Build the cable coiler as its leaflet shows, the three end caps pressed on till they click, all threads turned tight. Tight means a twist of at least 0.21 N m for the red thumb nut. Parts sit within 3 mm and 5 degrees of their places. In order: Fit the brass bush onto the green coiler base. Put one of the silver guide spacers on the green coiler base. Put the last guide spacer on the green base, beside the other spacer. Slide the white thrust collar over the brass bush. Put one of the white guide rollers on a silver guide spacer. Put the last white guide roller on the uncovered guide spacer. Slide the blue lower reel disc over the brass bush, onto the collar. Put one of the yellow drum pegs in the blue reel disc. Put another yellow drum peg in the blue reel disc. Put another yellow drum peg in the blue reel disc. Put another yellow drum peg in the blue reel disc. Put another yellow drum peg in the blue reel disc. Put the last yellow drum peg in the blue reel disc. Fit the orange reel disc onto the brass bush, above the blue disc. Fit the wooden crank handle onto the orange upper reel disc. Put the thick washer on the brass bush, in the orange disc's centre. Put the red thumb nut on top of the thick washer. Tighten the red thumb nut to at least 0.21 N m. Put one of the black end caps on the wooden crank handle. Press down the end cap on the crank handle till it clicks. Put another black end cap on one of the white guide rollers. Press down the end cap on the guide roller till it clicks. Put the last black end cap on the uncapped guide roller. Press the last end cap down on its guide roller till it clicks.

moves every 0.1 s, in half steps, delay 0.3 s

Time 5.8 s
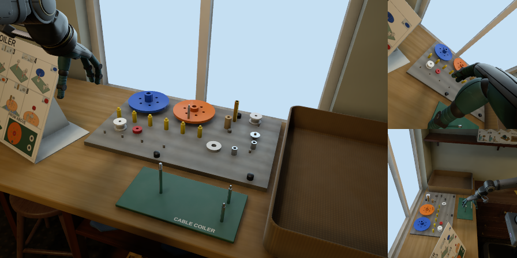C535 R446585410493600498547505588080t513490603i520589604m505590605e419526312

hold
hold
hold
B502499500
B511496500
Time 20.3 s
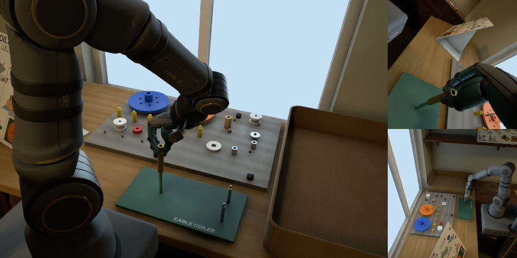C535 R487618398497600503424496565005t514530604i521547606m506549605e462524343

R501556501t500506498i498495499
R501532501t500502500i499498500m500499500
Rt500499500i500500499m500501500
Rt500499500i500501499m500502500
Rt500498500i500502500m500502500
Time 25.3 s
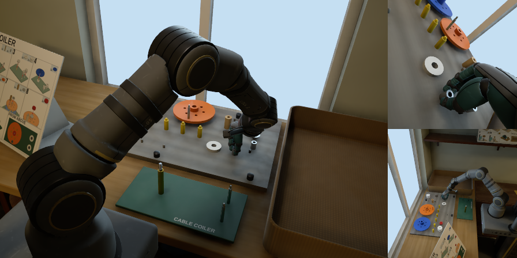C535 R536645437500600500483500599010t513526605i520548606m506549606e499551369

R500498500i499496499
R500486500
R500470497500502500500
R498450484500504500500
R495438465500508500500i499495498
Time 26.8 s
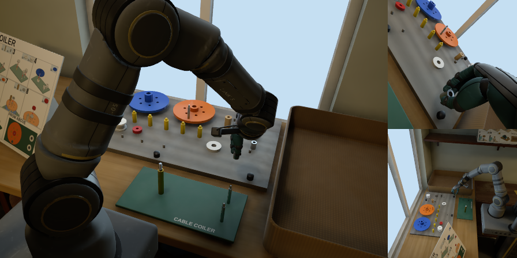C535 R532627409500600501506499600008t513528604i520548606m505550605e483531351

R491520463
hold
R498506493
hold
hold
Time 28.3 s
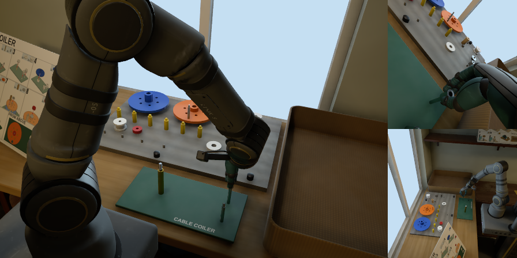C535 R528633391497600493518507598008t513528604i520548606m505550605e478528346

R500504497
R498502496506500500500
R498502496511500500500
R500504497516500498500
R501504499517500497500
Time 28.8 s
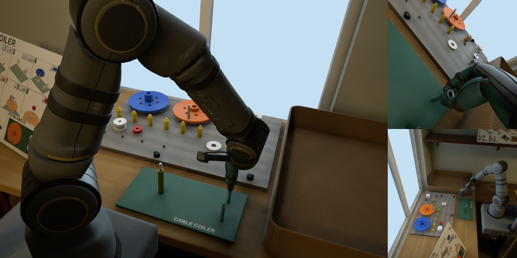C535 R528634391497600492518509598008t513528604i520548606m505550605e479528347

hold
R500502500508500497500
hold
hold
hold
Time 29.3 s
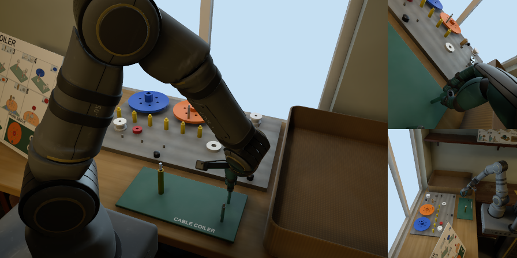C535 R528635390498600501518500598008t513528604i520548606m505550605e480529345

hold
R500516500
R501532501
R501550501
R501558501
R500552500
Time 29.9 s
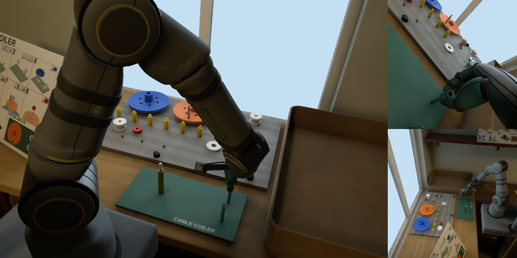C535 R528635390499600502518498598008t513528604i520548606m505550605e480529345

R500540500t501505499i499497499
Rt500502500i500499500m500499500
Rt500499500i500501500m500501500
Rt500499500i500501500m500502500
Rt500498500i500502500m500502500
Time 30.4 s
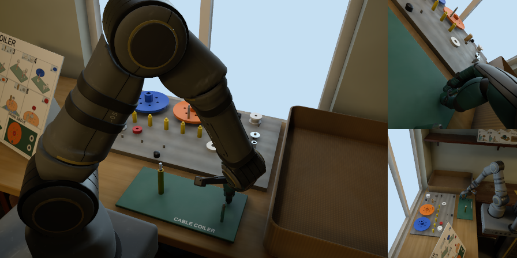C535 R528645390499600502518498598008t513528605i520548606m505550605e488533346

Rt500498500i500503500m500503500
Rt500495500i500507500m500505500
Ri500508500m500505500
hold
hold
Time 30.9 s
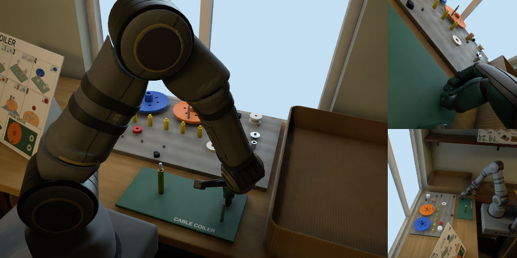C535 R528646390499600502518498598014t512525605i520551606m505553605e489533347

hold
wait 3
R501482501
R501462501
R500432500
R500410503
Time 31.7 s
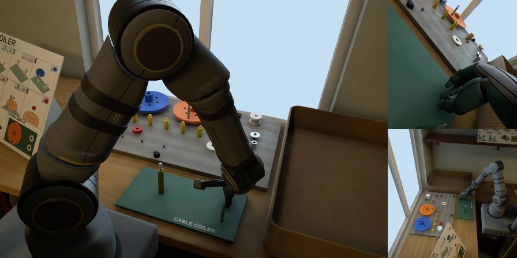C535 R528646390499600502518498598024t512521605i521558606m505557606e489533347

R507406518499498501500
R521414539499494501500t500499500m500501500
R534436571499488501500
R546456597500482500500
R552478616499478499500
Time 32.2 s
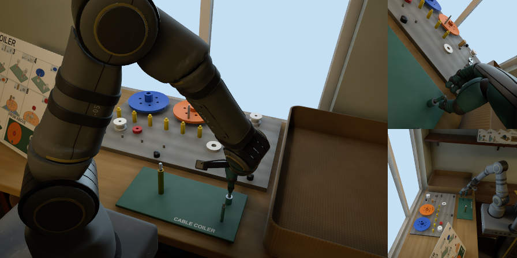C535 R528632391499600502518498598024t512521605i521558606m505557606e479528345

R557494626499476499500
R555510630499476499500
R555520630500476497500
R554530629500476497500
R551536626501476499500
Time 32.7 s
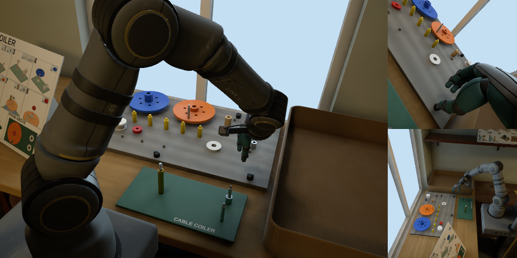C535 R537625411499600500505500600025t512521605i521558606m505558606e484531351

R548544621501476499500
R543550608501480499500
R533552584501486499500
R522548557501492499500
R512534531
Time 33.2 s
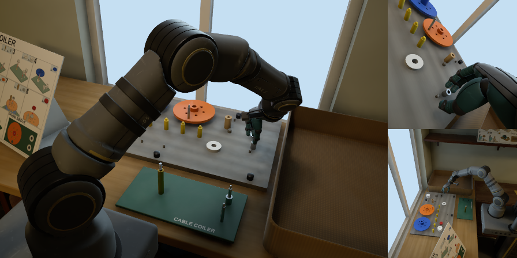C535 R548631435499600500488500599025t512521605i521558606m505558606e498547366

R506518514
hold
R501502501501500499500
hold
hold
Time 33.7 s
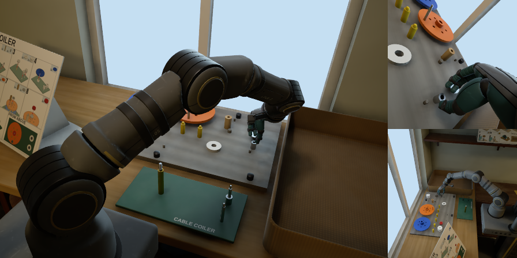C535 R551638445499600500483500599025t512521605i521558606m505558606e503561373

R500514500
R501528501t501504500i499495500m500497500
R501538501t501506500i499493500m500494500
R501536501t500506500i500493500
Rt500506500i500493500m500494500
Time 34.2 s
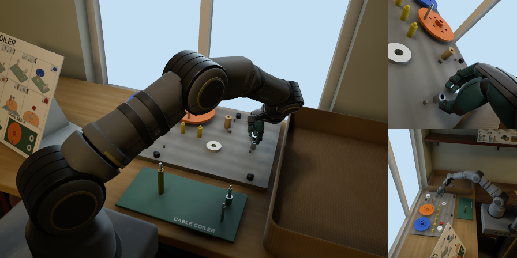C535 R551639445500600500483500599025t512521605i520558606m505558606e503562373

R499512499t500505500i500493500m500494500
Rt500501499i500497499m500494499
Rt500503499i500497499m500498499
Rt501509497i499496498m500498498
hold
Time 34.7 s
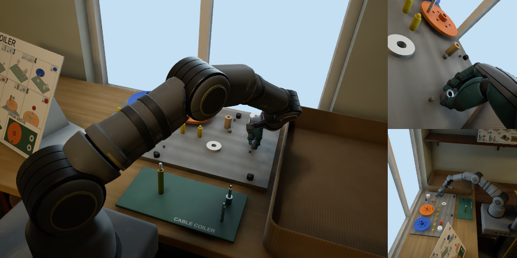C535 R551645445500600500483500599010t513527605i520549607m505550606e505565374

Rt501507498i499497499
hold
R500496500
R501484501
R500466497
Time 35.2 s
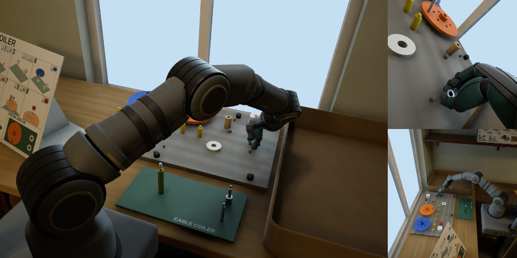C535 R551645445500600500483500599009t513528604i520548606m505550605e505565374

R494444483
R485428461e474430475
R473426430t501507498
R462432403i499496499m500497499
R455446382t501508498
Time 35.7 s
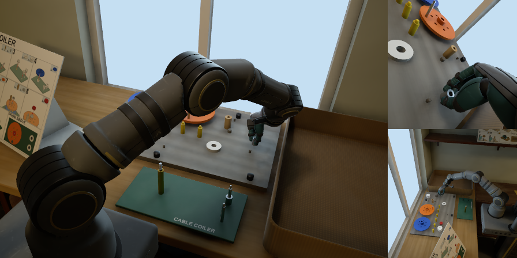C535 R551641444500600500483500599009t513528604i520548606m505550605e504562373

R452458371
R449468365
R446476365i499495498
R445484364
R442490364
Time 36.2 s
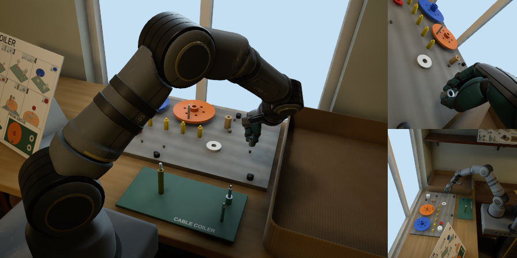C535 R544628424500600501484499599008t513528604i520548606m506551605e496544362

R442496364
R440500366
R441508371
R442516381
R451522406
